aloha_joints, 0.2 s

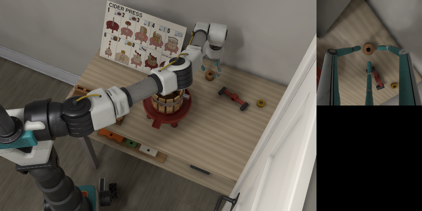R joints 74 68 -100 48 101 -64 82, 475 -781 69, 6 -3 -100, -24 -97 2, 62, tips 0 -37 199, 33 18 200, -32 19 199. Torso joints 512. Base. Camera -576 -401 1595, 50 -5 -87, -12 -99 -1
[1.300, 1.192, -1.741, 0.838, 1.771, -1.121, 1.428, 0.35, 0.000, -0.037, 0.199, 0.033, 0.018, 0.200, -0.032, 0.019, 0.199, 0.512, 0.000, 0.000, 0.000]

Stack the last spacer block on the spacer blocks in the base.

[1.250, 1.166, -1.729, 0.802, 1.796, -1.082, 1.408, 0.35, 0.000, -0.037, 0.199, 0.032, 0.018, 0.200, -0.032, 0.018, 0.200, 0.512, 0.000, 0.000, 0.000]
